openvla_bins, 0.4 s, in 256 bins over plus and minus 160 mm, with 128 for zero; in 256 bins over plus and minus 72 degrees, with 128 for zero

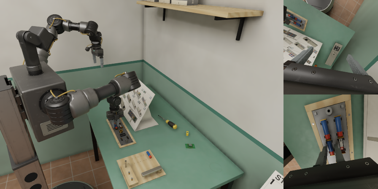R -185 220 1369, -1 88 47, 91 -19 37, 24. L -339 -241 1503, -1 88 48, -62 -38 69, 110. Base. Camera 874, 1 -88 -48

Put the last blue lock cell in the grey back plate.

150 116 92 128 128 128 64 128 128 128 128 128 128 255 128 128 128
